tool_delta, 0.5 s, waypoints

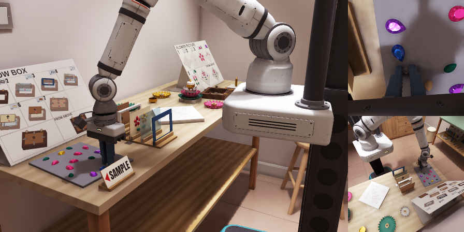R -199 421 873, 0 100 0, -84 0 54, 11. Base. Camera 1200, 0 31 95, 100 0 0

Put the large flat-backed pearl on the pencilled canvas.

R500499491500500500499
